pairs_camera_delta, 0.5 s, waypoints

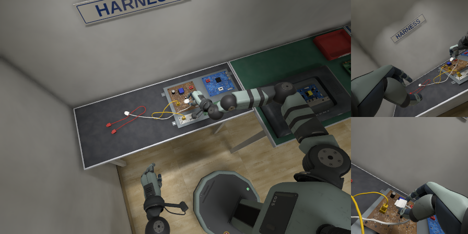R 72 -89 948, -44 14 89, -19 -98 6, 10, tips 13 23 105, 13 53 106, 6 37 55, -8 35 49. L -71 201 662, 7 -16 98, 46 88 11, 21, tips 13 -16 104, 13 -63 105, 5 -37 62, -8 -34 55. Base. Camera 985, 1 -35 -94

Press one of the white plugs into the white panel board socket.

R: position x=+39 y=-2 z=+1 rotation rx=+13.3 ry=+8.4 rz=-30.7 grip=-10 thumb thumb_x=+1 thumb_y=+8 thumb_z=-2 index index_x=+1 index_y=-8 index_z=-2 middle middle_x=+0 middle_y=+0 middle_z=-1 ring ring_x=+0 ring_y=-1 ring_z=+0 | L: position x=+0 y=+0 z=+0 grip=-1 thumb thumb_x=+0 thumb_y=+0 thumb_z=+0 index index_x=+0 index_y=+0 index_z=+0 middle middle_x=+0 middle_y=+0 middle_z=+0 ring ring_x=+0 ring_y=+0 ring_z=+1 | base forward=+0 left=+0 turn_left=+0.0
